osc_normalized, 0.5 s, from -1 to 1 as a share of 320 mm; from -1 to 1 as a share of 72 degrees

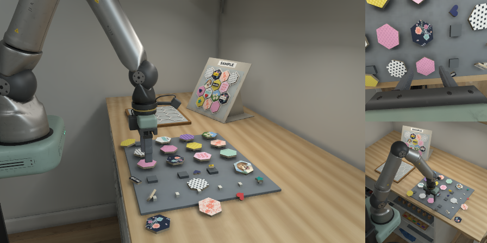R 385 -170 875, 0 0 -100, -1 -100 0, 62. Camera 264 -940 1230, 27 91 -32, 96 -29 0

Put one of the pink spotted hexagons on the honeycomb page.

[0.000, 0.003, -0.022, 0.000, 0.000, 0.000, -0.13]
